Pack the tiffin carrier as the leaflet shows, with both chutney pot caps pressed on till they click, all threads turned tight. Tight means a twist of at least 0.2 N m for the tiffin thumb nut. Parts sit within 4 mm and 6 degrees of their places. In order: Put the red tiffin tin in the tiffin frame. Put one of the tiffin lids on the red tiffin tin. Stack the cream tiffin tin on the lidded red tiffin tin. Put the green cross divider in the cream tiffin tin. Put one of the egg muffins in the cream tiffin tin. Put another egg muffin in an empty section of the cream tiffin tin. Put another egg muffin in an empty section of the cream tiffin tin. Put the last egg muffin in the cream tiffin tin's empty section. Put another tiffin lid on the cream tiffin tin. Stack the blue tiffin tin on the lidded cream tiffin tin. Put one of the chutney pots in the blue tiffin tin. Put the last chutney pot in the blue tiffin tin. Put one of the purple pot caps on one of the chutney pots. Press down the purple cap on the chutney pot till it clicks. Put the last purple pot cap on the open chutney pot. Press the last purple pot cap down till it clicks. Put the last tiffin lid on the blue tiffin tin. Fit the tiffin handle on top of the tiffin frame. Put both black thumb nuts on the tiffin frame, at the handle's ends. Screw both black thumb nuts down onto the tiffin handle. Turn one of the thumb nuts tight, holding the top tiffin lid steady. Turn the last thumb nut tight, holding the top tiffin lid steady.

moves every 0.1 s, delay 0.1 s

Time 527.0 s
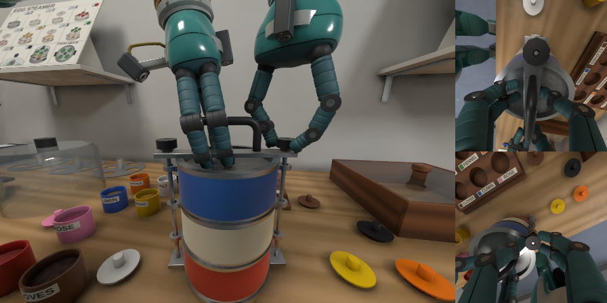C514 R521507301500600500582500442016t500484645i512518646m488517646e589464273 L499513298522598497498503600029t500521644i512474645m488476646e413466292 E509514

R501500501500536499500t500517492i500489496m500487495
R501500501500537500500t500519490i500487495m500485494
R501500501500537500500t500522488i500486494m500483493
R501500501500535500500t500524487i500483493m500482492
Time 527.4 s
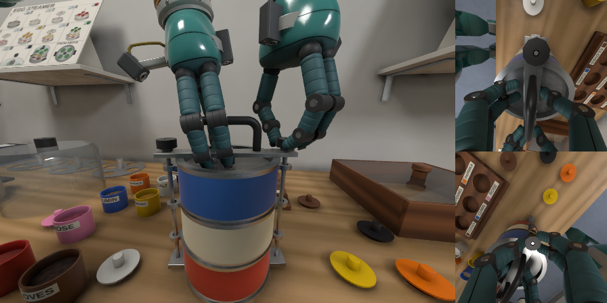C514 R521507301500600500545500411014t500485645i512516645m488516646e589462273 L499512298522598497498503600029t500521644i512474645m488476646e413466292 E509514

R501500501500522500500t500525487m500481492
R501500501500509500500
Ri500482493
hold
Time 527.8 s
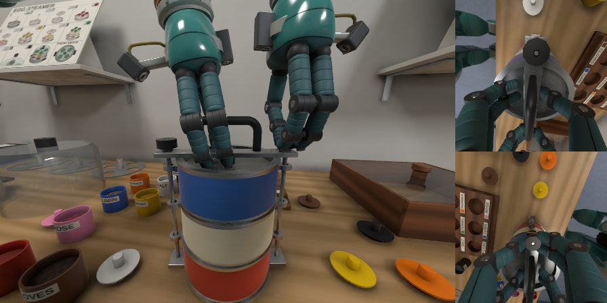C514 R521507301500600500513500401013t500485644i512516645m488515646e589461273 L499512298522598497498503600029t500521644i512474645m488476646e413466292 E509514

R500500501500502500500
R501500501500515500500e501494498
R501500501500529500500
R501500501500535500500
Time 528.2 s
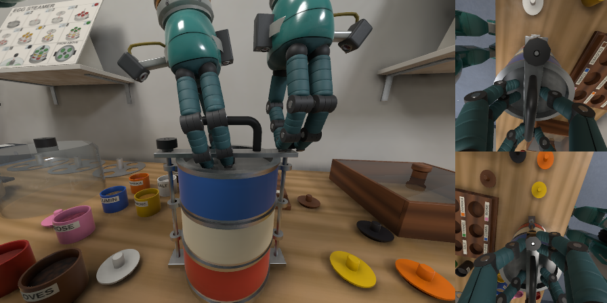C514 R521507301500600500504500400013t500485645i512516645m488515646e589460273 L499513298522598497498503600029t500521644i512474645m488476646e413466292 E509514

R501500500500536500500
R500500500500536500500
R500500501500533500500
R499500501500521500500i500484493m500479491
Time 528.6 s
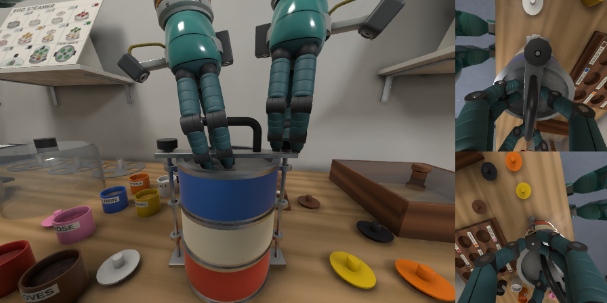C514 R522507301500600500453500412014t500485645i512515645m488517646e590459272 L499513298522598498498503600029t500522644i512475644m488476646e413466292 E509514

R498500502500509500500
Ri500488495m500476490
hold
hold
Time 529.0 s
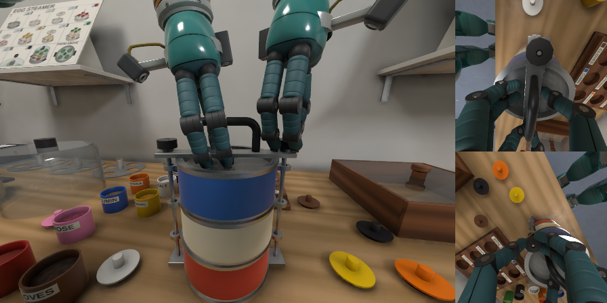C514 R522507300501600499437500422013t500485644i512512645m488518646e590459272 L499513299521598498498503600030t500522644i512476644m488476646e413466292 E509514

hold
hold
R497500502500502501500t500519491i500491497m500481493
R496500502500499501500t500507497i500497499m500493498
R495500503500479500500t500499500i500501500m500501500e497498501
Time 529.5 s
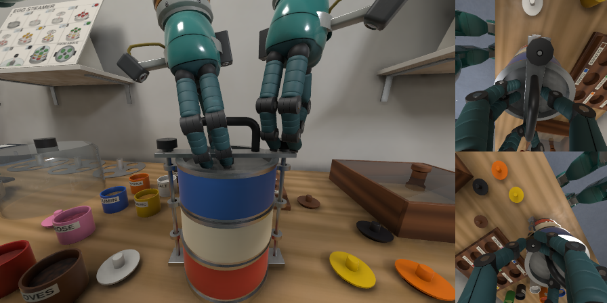C514 R522507301500600499436500423013t500485645i512512645m488518646e590459272 L499513299521598498498503600030t500523644i512476644m488476646e413466292 E509514

R495500503500458500500t500498500i500502500m500502500
R495500502500447501500t500498500i500503500m500504500
R497500502500444501500t500498499i500503499m500505500
R498501501500444500500t500495500i500505500m500503500
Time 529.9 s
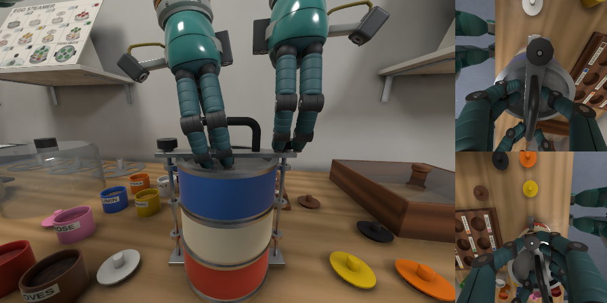C514 R521507301500600500492500400021t500481645i512517646m488521646e589460273 L499513299521598498498503600030t500523644i512476644m488476646e413466292 E509514

R499501501499445500500t500495500i500506500e498503502
R499501501499446500500i500506500
R499500501500450500500t500499500i500503500
R500500501500468500500i500500501
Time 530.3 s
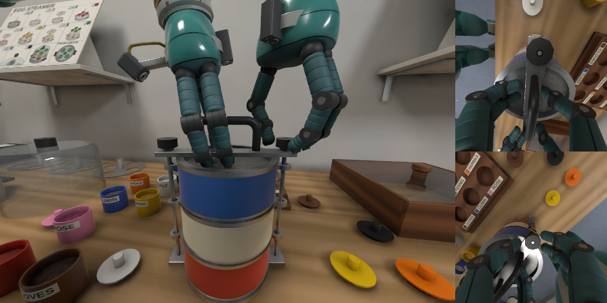C514 R521507301500600500568500426030t500476645i512524646m488523646e589462273 L499512299522598498498503600030t500523644i512476644m488476646e413466292 E509514

hold
hold
R500501501500500500500
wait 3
R501501501499498500500t500504500i500495500m500496500
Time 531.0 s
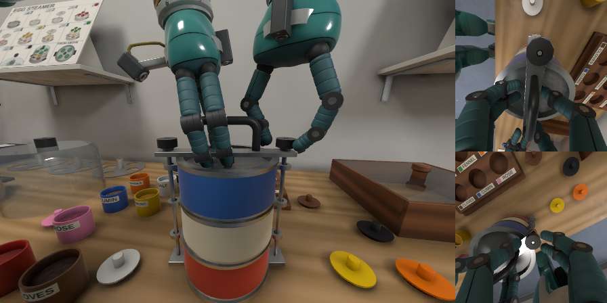C514 R520507301500600500580500441030t500476645i512523647m488523646e588463274 L499512299522598498498503600030t500523644i512476644m488476646e413466292 E509514

R502500501499497501500
R502500502500498501500t500504501i500495500m500496501
R501501502500499500500t500504501i500494500m500495501
R500501501t500504500i500495500m500495500
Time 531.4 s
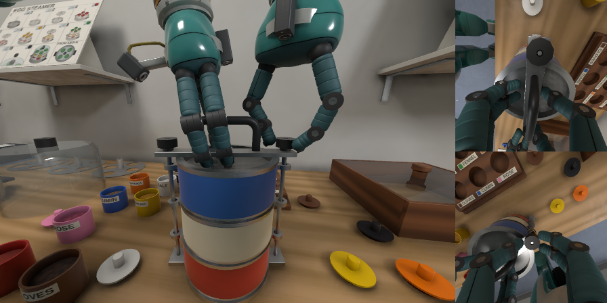C514 R521507301499600500582500443022t500480645i512519647m488519647e589463273 L499512299521598498498503600030t500523644i512476644m488476646e413466292 E509514

Rt500500499i500499500m500494500
Rt500506498i500495498m500495498
R500501501500502500500t500517493i500486495m500488495
R500501502500512500500t500526488i500480491m500481491
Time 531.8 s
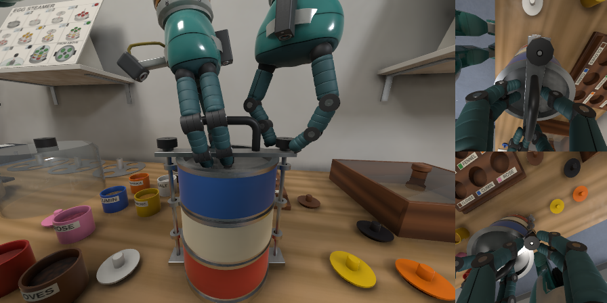C514 R521507301500600500582500443018t500481645i512517647m488516647e589463273 L499512299521598498498503600030t500523644i512476644m488476646e413466292 E509514

R500500502500522500500t500521491i500483494m500485494
R500500502500526500500t500522490i500483493m500483493
R500500501500526500500t500524488i500482492m500480491e501495498
R500500501500517500500t500526487i500481491m500478490
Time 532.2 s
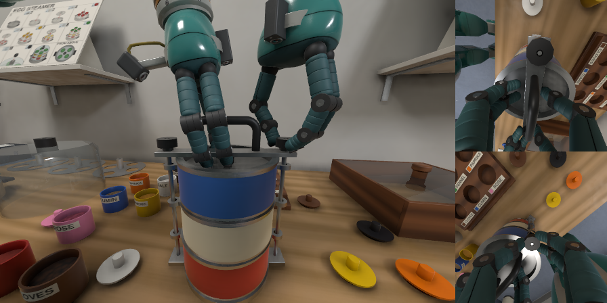C514 R521507301500600500560500420014t500484645i512514646m488516647e589463273 L499512299521598498498503600030t500523644i512476644m488476646e413466292 E509514

Rt500526486i500481491m500477489
hold
hold
R500500501500512500500
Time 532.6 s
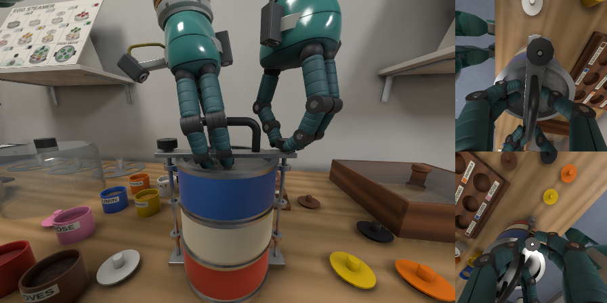C514 R521507301500600500552500415013t500484645i512513646m488516647e589462273 L499513299521598498498503600030t500523644i512476644m488476646e413466292 E509514

R500500501500524500500
R500500501500528500500
R499500501500527500500
R499500501500517500500i500484493m500474488
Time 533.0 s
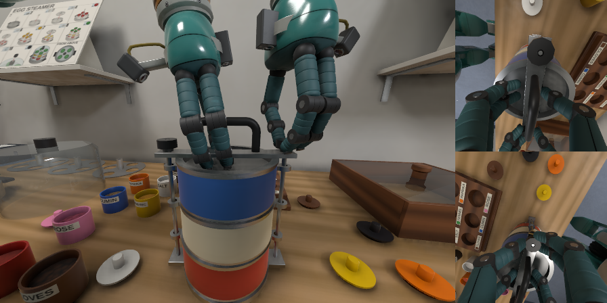C514 R522507301500600500523500403013t500485644i512511645m488518647e589462273 L499513298521598498498503600029t500523644i512476644m488476646e413466292 E509514

hold
R497499501500502501500i500488494m500472487
hold
hold
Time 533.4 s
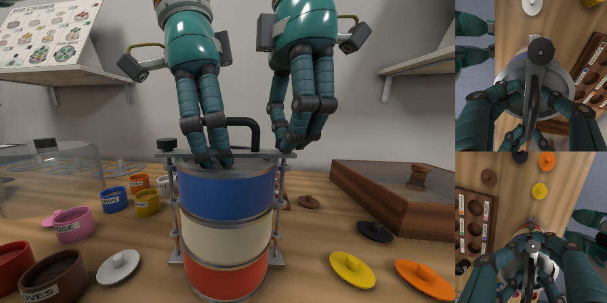C514 R522507301500600499513499401011t500485644i512509645m488518647e590462272 L499513299521598498498503600029t500523644i512476644m488476646e413466292 E509514

Rt500519491i500491496m500478491
Rt500507498i500497499m500492498
Rt500499500i500501500m500501500
R496500501t500498500i500502500m500502500
Rt500497499i500503499m500502499
Rt500496499i500504499m500503499
Rt500491500i500515500m500507499
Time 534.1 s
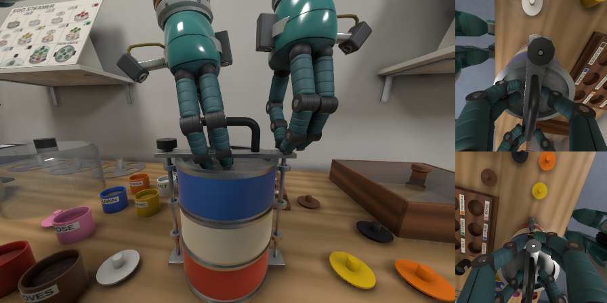C514 R522507301500600500513500401018t500482644i512512645m488522647e590462272 L499513299521598498498503600029t500522644i512476644m488476646e413466292 E509514

Rt500492501i500517501
Ri500517501m500503500
Ri500507501
R501500502t500499501i500500501m500499500 L499511501
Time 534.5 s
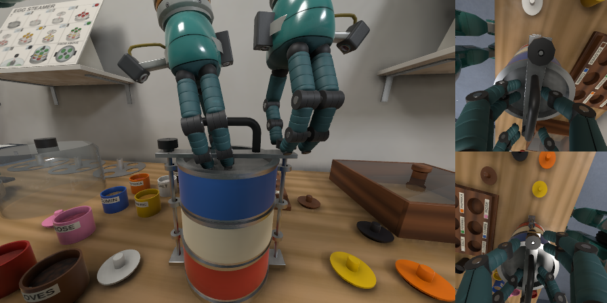C514 R521507301499600500513500401037t500474645i512529646m488527646e589462273 L499513299522598498498502600029t500523644i512476644m488476646e413466292 E509514

R501495502i500497501 L499506501
R500488501 L499498500
R500479501i500498500e498485498 L499485500
R501472500 L499470500t500504500i500497501m500496500
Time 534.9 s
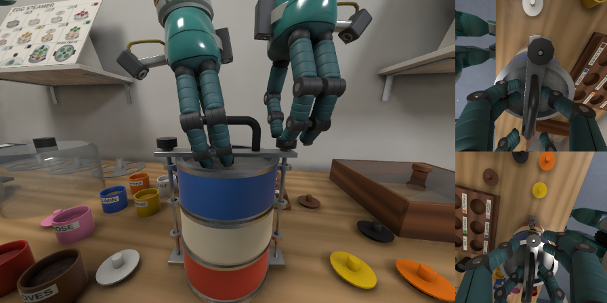C514 R521503301499600499513500401037t500473646i512527647m488527646e589460272 L499511298521598497498503600032t500525645i512475646m488476646e413465292 E509514

R504468498e499477495 L499460500t500504500i500497500
R509467496e503472490 L498459499e503476496
R517471492e512476486 L493465499500500502500
R524475488e519478482 L484473497500501503500
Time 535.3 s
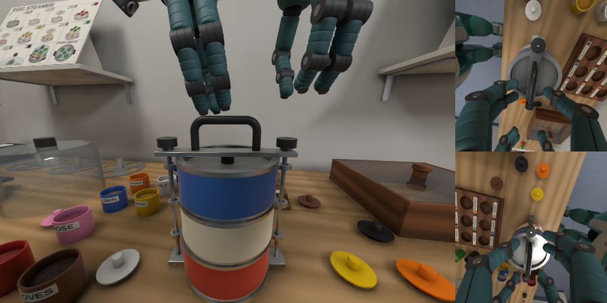C514 R524488299499600500513500401036t500473646i512526647m488527646e589450270 L498494298521598498497503600039t500529645i512472646m488472646e414457291 E509514

R526483487e521482481 L472482495500500505500
R523485489e518487483 L462484493500500507500
R516488492 L456485492500500508500
R510494495 L455487492501500509500
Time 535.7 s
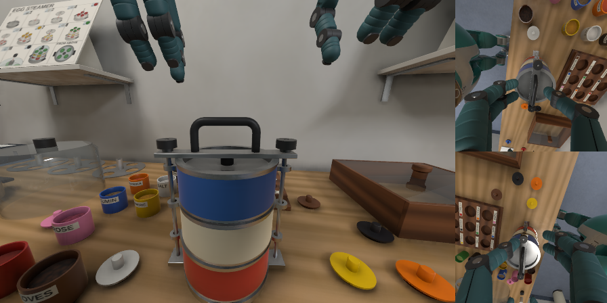C514 R534481294499600500513500401036t500473646i512526647m488527646e598442262 L484486296513599499498502600040t500529645i512472646m488472646e408451286 E509514

R505498498 L461489493501500508500
L469490494500500507500e482485483
L478494496500500505500e487486486
L486496498500500503500
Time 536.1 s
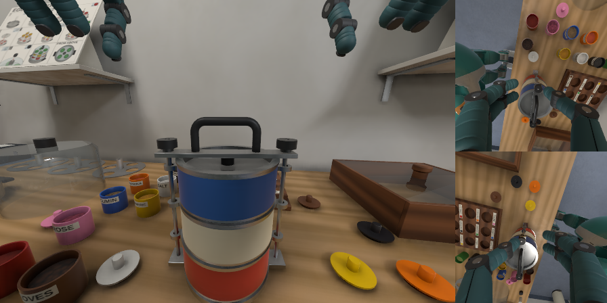C514 R536479293499600500513500401036t500473646i512526647m488527646e600441260 L468481293502600500497500600040t500529645i512472646m488472646e398445279 E509514

L493499499
hold
hold
hold
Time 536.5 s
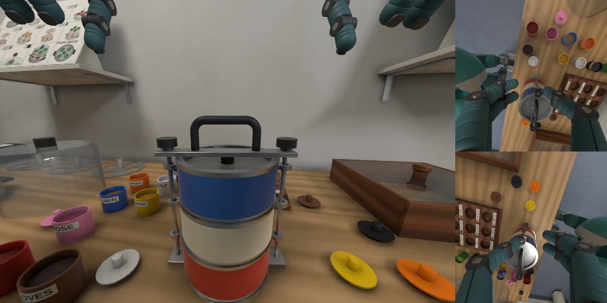C514 R536479293499600500513500401036t500473646i512526647m488527646e600441260 L466480292500600500497500600040t500529645i512472646m488472646e396444277 E509514

hold
hold
R500501500
hold
